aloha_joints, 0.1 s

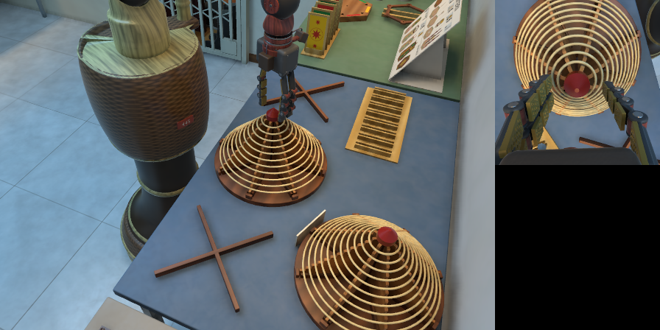R joints -16 1 36 109 0 33 105, 457 122 214, 0 0 -100, -100 -2 0, 68. Torso joints 290. Base. Camera 987 -455 825, -50 46 -73, 67 74 0
[-0.277, 0.026, 0.633, 1.900, -0.001, 0.576, 1.825, 0.52, 0.290, 0.000, 0.000, 0.000]

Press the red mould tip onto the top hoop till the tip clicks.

[-0.277, -0.031, 0.600, 1.926, -0.002, 0.642, 1.825, 0.82, 0.290, 0.000, 0.000, 0.000]
